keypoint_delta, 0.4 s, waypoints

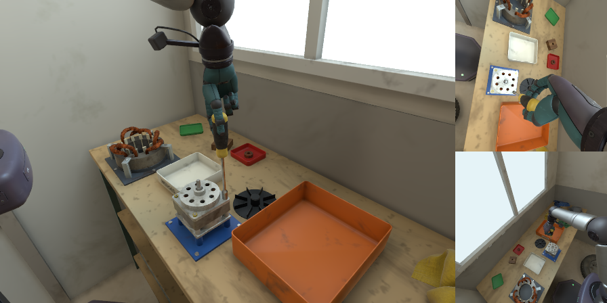R -29 242 497, 13 88 -45, -14 46 88, 29, tips 15 26 124, 24 69 125, 6 71 125, -10 42 56, -22 41 51. Base. Camera 1360, -3 51 86, 100 5 0

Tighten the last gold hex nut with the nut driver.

R561501483351506558415493505t501514497i499491498m500490497r499501499l500501499 B500500500
